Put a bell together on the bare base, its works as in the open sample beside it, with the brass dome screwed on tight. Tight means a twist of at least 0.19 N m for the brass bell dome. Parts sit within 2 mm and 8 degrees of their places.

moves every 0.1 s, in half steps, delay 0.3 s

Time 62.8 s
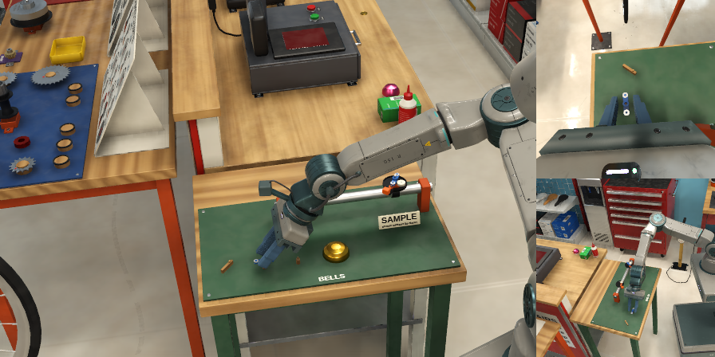C537 R471762528441580494489500599027e590688533

hold
hold
hold
hold
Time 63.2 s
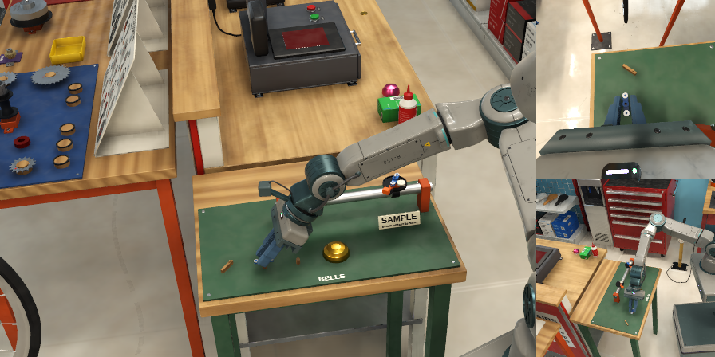C537 R471762528441580494489500599011e590688533

hold
R500486500
R500468500
R506444506500496500500
R515432519500488500500e528500500
R536436544500466500500e543556512
R554450567500444500500e539590518
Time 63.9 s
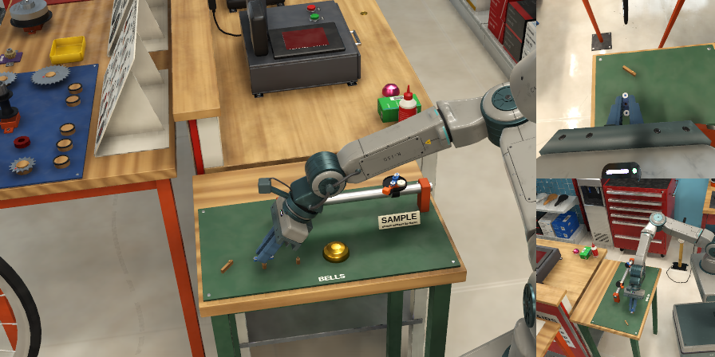C537 R471759528441580494489500599010e591687532

R571456586498428500500e519588515
R579454593500422500500e489560509
R583452595500420500500e458528506
R585456597500420500500e426506504
